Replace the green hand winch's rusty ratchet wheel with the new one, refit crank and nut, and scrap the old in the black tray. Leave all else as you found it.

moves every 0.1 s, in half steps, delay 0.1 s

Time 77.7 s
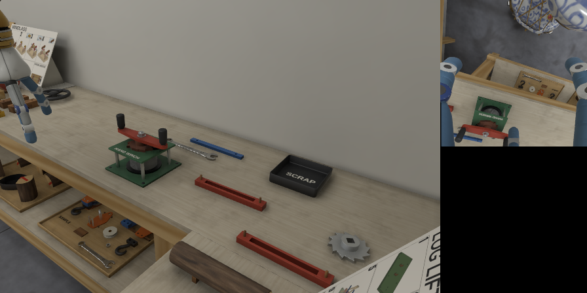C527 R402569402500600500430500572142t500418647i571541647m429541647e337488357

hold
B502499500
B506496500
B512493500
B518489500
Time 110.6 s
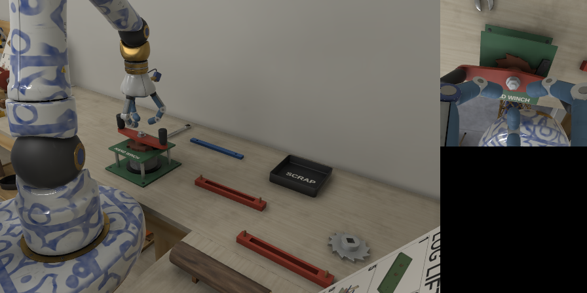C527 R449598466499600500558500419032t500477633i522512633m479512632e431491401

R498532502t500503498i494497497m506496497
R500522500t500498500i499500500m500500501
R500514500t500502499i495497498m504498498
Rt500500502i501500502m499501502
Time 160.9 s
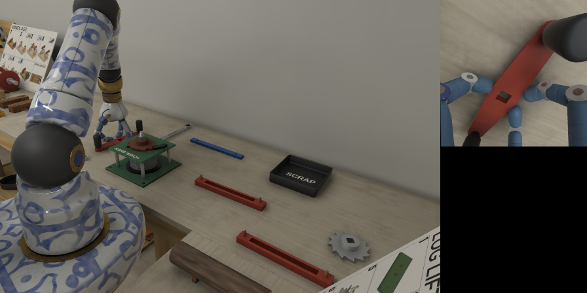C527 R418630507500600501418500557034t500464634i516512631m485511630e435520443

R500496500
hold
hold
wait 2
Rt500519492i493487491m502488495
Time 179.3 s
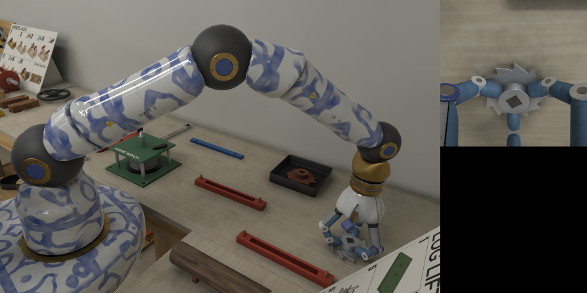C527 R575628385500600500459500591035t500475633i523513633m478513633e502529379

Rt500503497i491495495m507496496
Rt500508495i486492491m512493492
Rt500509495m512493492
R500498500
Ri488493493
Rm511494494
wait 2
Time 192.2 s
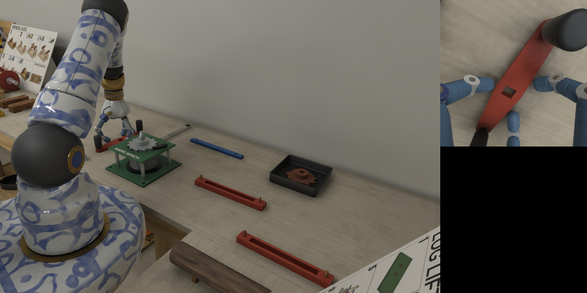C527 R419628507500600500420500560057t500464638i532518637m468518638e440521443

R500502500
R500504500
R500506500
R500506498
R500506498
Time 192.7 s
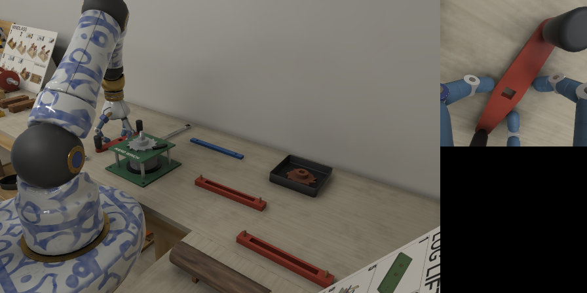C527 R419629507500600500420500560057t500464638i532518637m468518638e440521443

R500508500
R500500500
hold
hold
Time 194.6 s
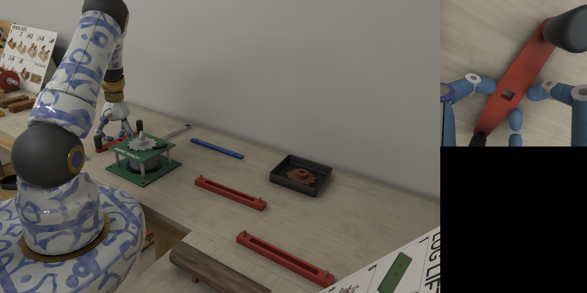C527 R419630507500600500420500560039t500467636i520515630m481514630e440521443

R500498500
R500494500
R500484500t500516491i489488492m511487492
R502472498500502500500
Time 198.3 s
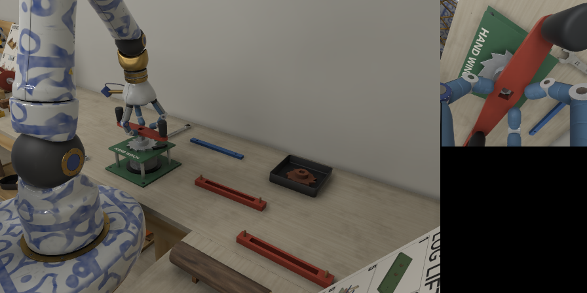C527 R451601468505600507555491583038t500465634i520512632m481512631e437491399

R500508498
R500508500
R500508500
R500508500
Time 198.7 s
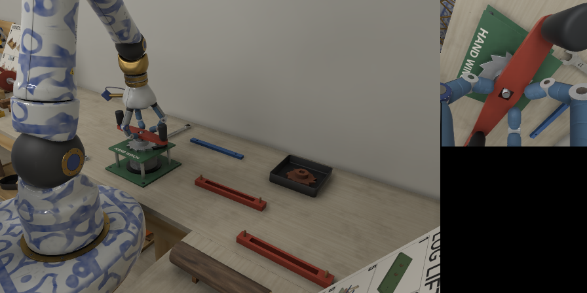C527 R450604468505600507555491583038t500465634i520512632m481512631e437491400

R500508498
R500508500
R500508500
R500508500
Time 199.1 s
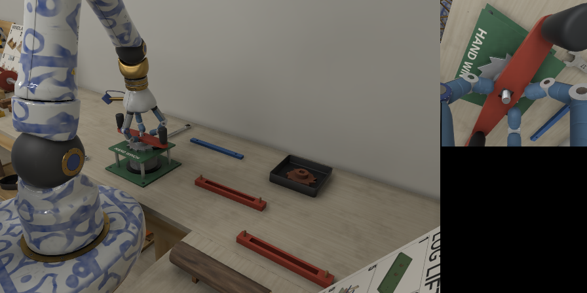C527 R450606468505600507555491583038t500465634i520512632m481512631e438492402

hold
R500496500
hold
hold
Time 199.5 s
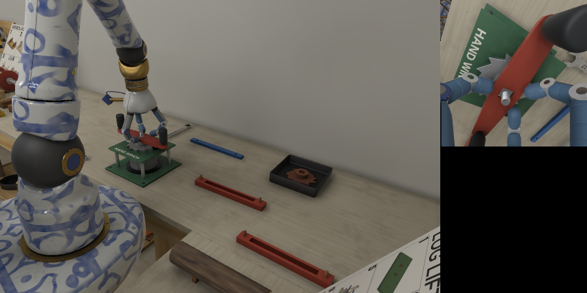C527 R450606468505600507555491583038t500465634i520512631m481512631e438492402

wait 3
R500496498t500517493i493490493m508490492
Rt500508497i497495497m503495497
Rt500499500i501500500m499500500
Rm499500500
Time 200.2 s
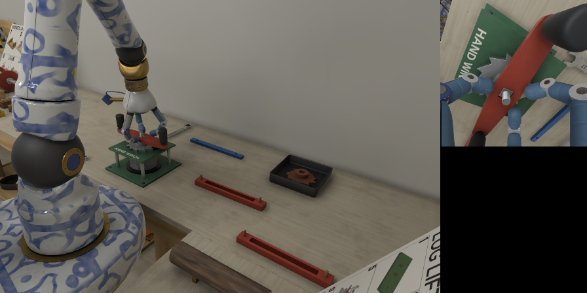C527 R450606468505600507555491583039t500464634i520513632m481512631e438492401

Rt500498502i502501500m498501500
Rt500497504i503501500m497501500
Rt500495506i504502500m496502500
Rt500493507i509505506m490505506
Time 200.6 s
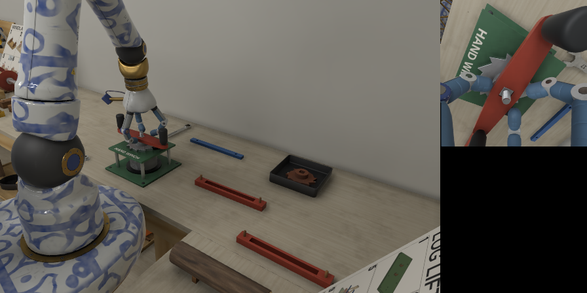C527 R450606468505600507555491583045t500460638i523514632m478514631e438492401

Rt500501502
Rt500504498m493503505
Rt500506496i503501502m496501502
R500496500
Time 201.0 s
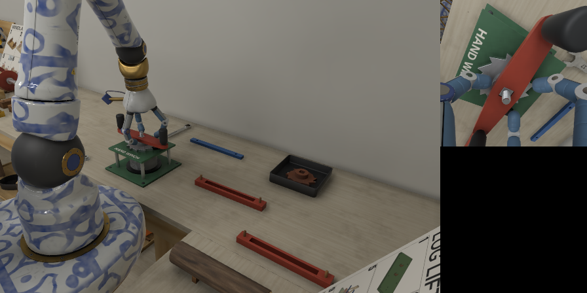C527 R450606468505600507555491583056t500462639i531518637m470518637e438492401

R500488500
R500476500t500502499
R502460500
R500448500500498500500t500501500
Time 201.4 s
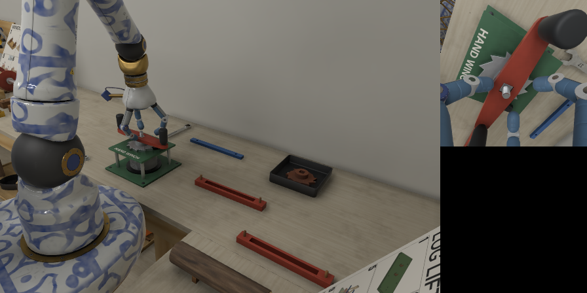C527 R451601468505600507555491583056t500464638i531518638m469518637e437491398

R496442500500494500500
R482440502500482500500t500504496i495498495m505498495
R464442504498468500500t500511495i491495495m510495495
R443454509496456500500t500511495i490494495m510494496
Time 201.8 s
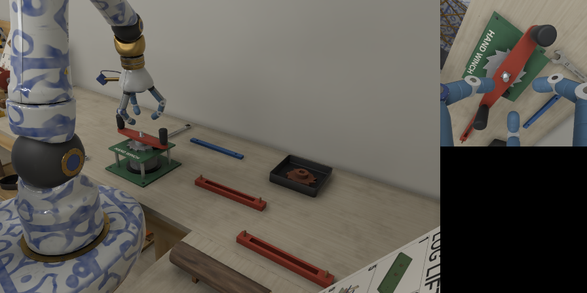C527 R447589468504600508544491589047t500468635i527516634m473516634e434489392

R425472513496448500500i492495498m509495499
R411490514496442500500t500503499m505497499
R405498515496440502500t500502500i497498500
R409512515496442502500t500502500
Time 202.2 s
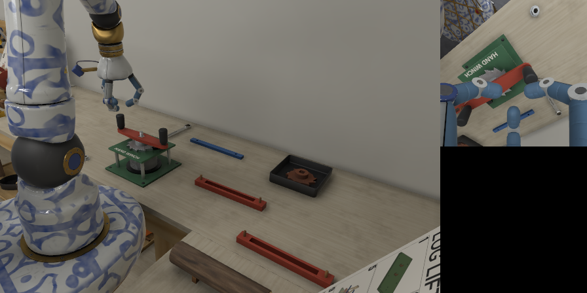C527 R429585471501600506506494600030t500476632i520511633m481511633e432489393

R419530513496442500500t500503500
R433550510498442500500t500502500
R445570508498442500500
R453582507498442500500
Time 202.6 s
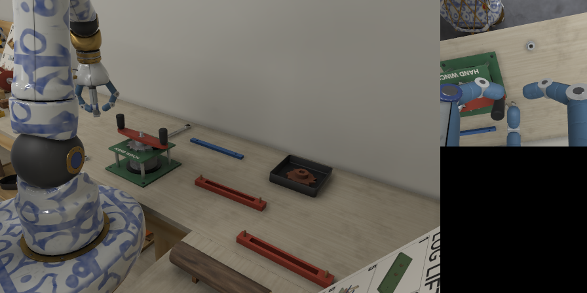C527 R414595474500600504464497593027t500478632i519511633m481511632e432492403

R457586507496442500500
R458584505498444500500
R460580505498446498500
R466566504500454498500
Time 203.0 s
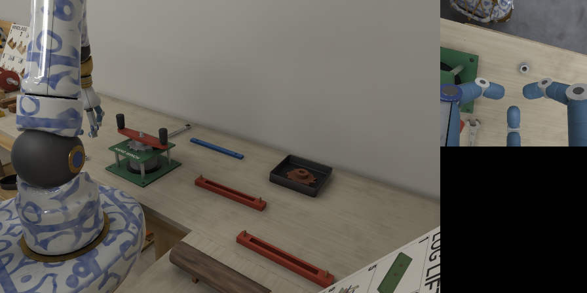C527 R405613475500600501430499571027t500479633i519511633m481511632e432498418

R476546505500468500500
R488526501500484500500
R496510500500494500500
hold
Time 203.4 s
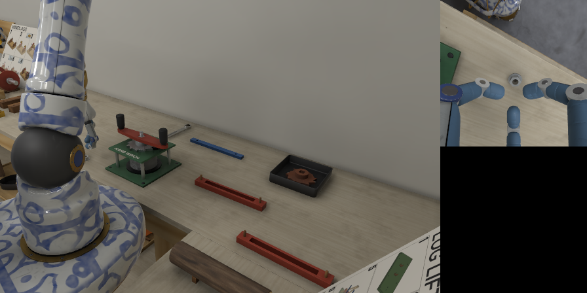C527 R402620476500600500419500559027t500479633i519511633m481511632e431502424

hold
R500498500
hold
R500502500
R500510500500498500500
R498520500500496500500
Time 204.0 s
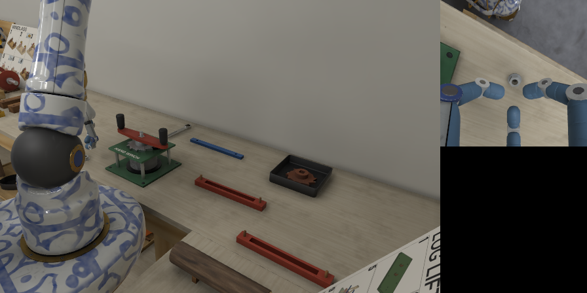C527 R402620476500600500419500559027t500479633i519511633m481511632e431502424

R498530500
R498534500502498500500
R498532498
R500526498500498500500
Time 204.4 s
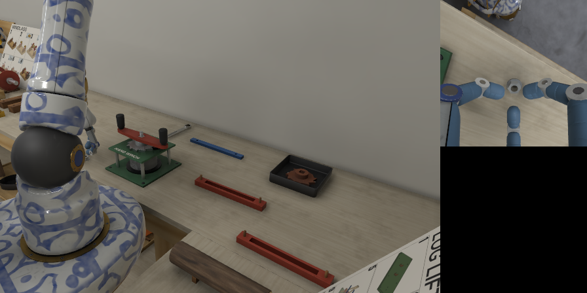C527 R402626476500600501418500557027t500479633i519511633m481511632e430505428

R502518500
hold
R500502500
hold
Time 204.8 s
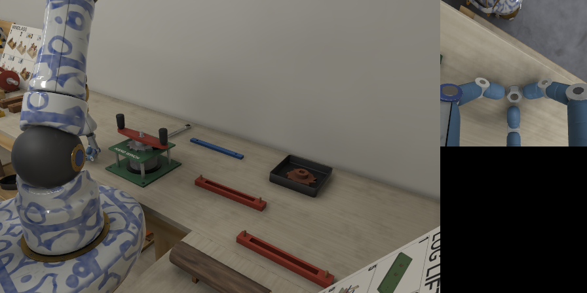C527 R402629476500600500418500557027t500479633i519511633m481511632e430506429

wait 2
R500500498
R500502498
R500506500
R500506500
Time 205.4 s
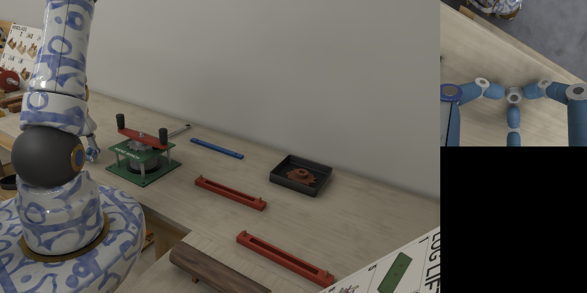C527 R402630476500600500418500557027t500479633i519511633m481511632e430507430

R500506500
R500506500
R500508500
R500500500
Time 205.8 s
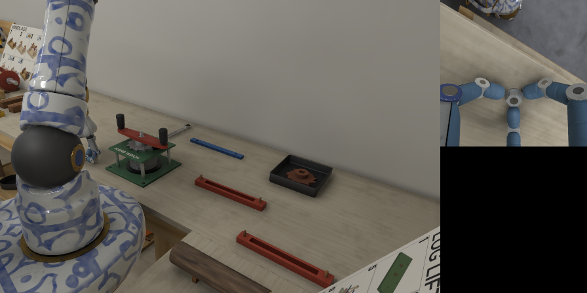C527 R402631476500600500418500557027t500479632i519510632m481511632e430507430

Rm500500501
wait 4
R500498500
R500496500t500502500i498499500m502499500
Rt500505500i496498500m505497500
Ri495498500
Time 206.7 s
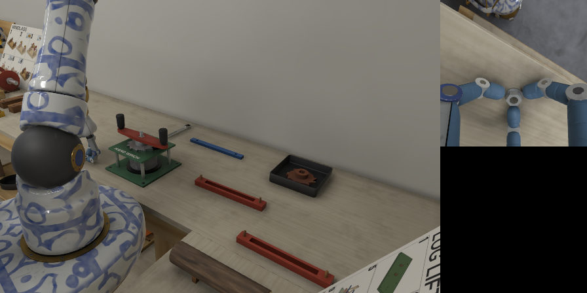C527 R402631476500600500418500557025t500480632i518510633m482510633e430507430

Rt500504500i496498500m505497500
Rt500503500i496498500m505497500
Rt500504500i496497500m505497500
Rt500501499i497498498m503498498
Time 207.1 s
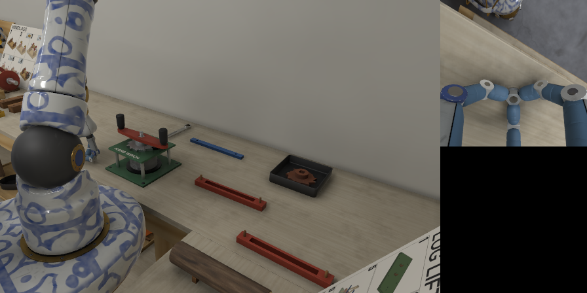C527 R401630476500600500418500557016t500484633i514508633m486508634e430507430

Rt500505496i491495492m509495492
Rt500508493i485492487m514492487
Rt500509494i484491487m516492487
hold
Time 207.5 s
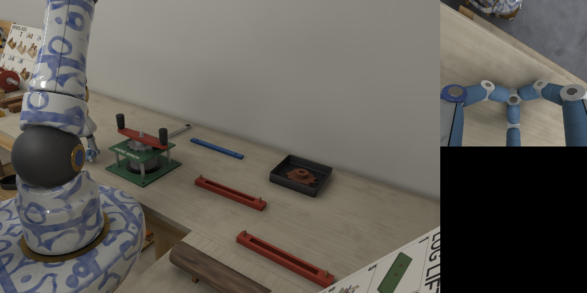C527 R402631476500600500418500557015t500485631i514508633m486507633e430507430

Rm516492487
hold
hold
R500494500
R502488500
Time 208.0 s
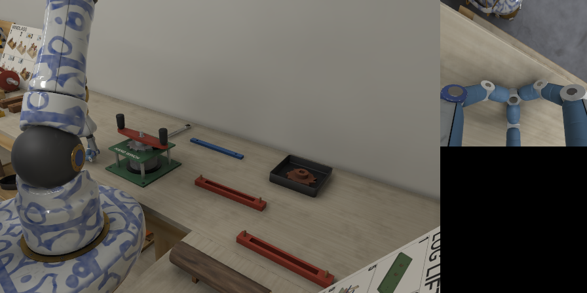C527 R401630476500600500418500557015t500485631i514508633m486507633e430507430

R502476500
R504466498500496500500
R514446496500486500500
R528428495500474500500
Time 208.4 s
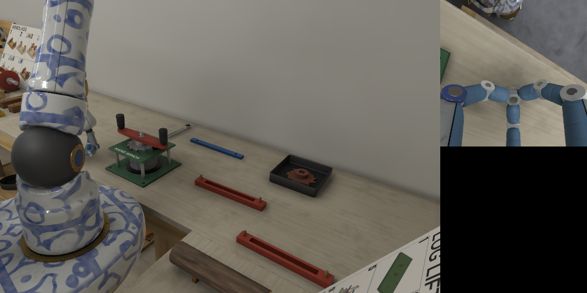C527 R403623475500600500415500553015t500485631i514508633m486507633e432503425

R541408493500462500500
R549396490500452500500t500508495i483492486m516492486
R555392488500446500500
R559394487498444500500
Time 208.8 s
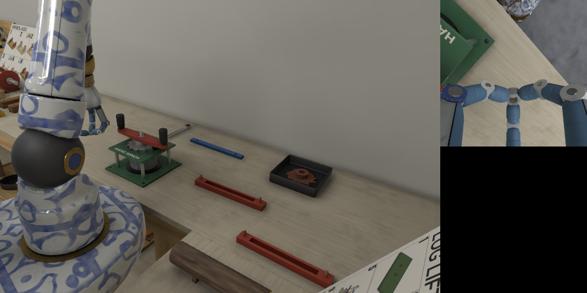C527 R412602473500600501403499524015t500485631i514508633m486507633e437495410

R571412486498444500500
R585436484500444500500
R603466482500444500500
R610490479500446498500
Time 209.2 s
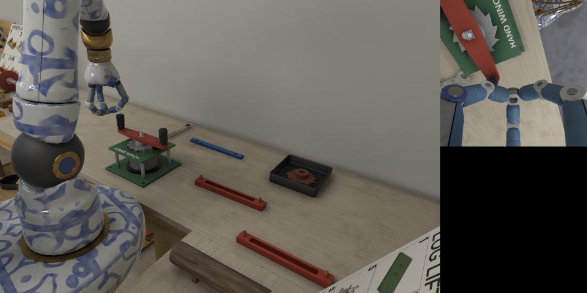C527 R430588470499600501401499484015t500485631i514508633m486507633e438490397

R604516480500450498500t500508496m517493486
R587532482500456498500
R555542490500468498500
R528544495500482498500
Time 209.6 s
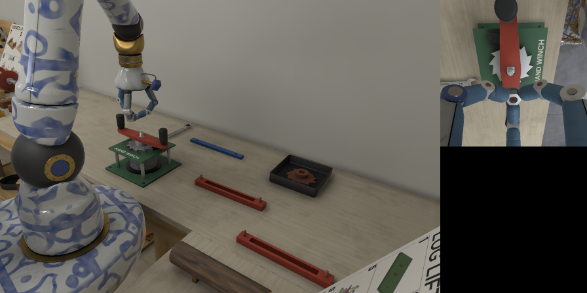C527 R447594466499600500411499454015t500485631i514508633m486507633e443491396

R510532499500492498500
R502518500
R500508498
hold
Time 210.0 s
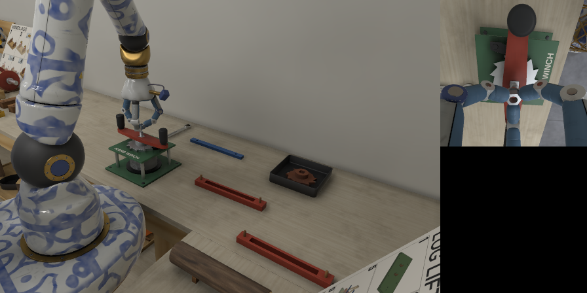C527 R449599466500600500413500451015t500485631i514508633m486507633e445492398

hold
hold
R500500500t500507497m518493485
R500504500498502500500
R500506500
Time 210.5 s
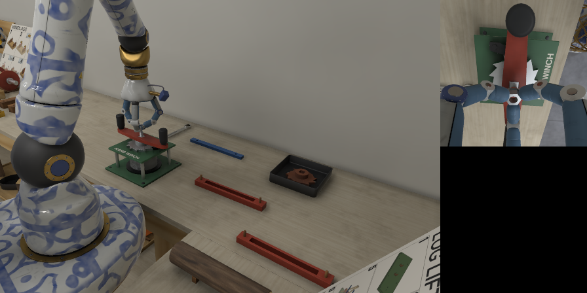C527 R449599466500600500412500452015t500485632i515508633m487507633e445492398

R500508502498502500500
R500510500
R500510500
R498510500
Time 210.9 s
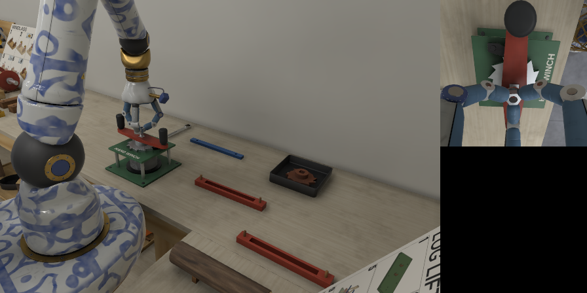C527 R449601466500600499412499453015t500485632i515508633m487507633e446492400

R498510500
R500500500
hold
hold
